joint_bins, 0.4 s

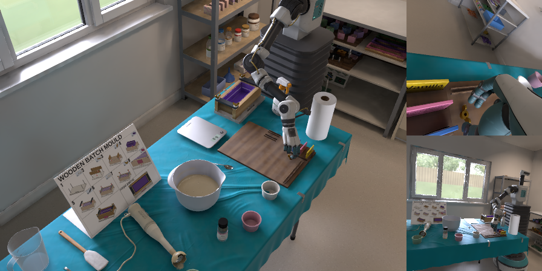R joints -10 48 85 23 -45 44, 384 -577 51, 0 0 -100, 82 -57 0, 32, tips 15 23 124, 24 70 125, 7 70 125, -10 40 66, -22 39 60. Torso joints 407. Base. Camera 1059 -1887 1434, -52 53 -67, 72 70 0

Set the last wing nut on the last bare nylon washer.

128 128 127 128 129 127 87 128 128 128 128 128 128 128 128 128 128 128 128 128 128 128 128 128 128 128
